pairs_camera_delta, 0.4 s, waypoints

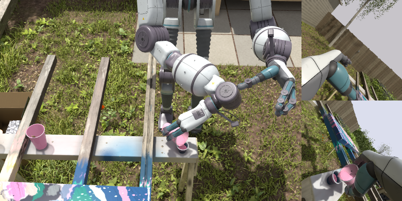R 94 129 1259, -49 48 73, -76 17 -63, 50, tips 22 19 153, 30 89 154, 6 89 154. L 337 -13 1001, -78 56 -29, -59 -48 65, 119, tips 21 13 152, 30 -130 154, 6 -130 154. Camera 1747, 0 -70 -72

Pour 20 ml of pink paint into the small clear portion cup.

R: position x=+0 y=+0 z=+0 grip=-15 thumb thumb_x=+0 thumb_y=+8 thumb_z=-1 index index_x=+0 index_y=-5 index_z=-1 middle middle_x=+0 middle_y=-3 middle_z=-1
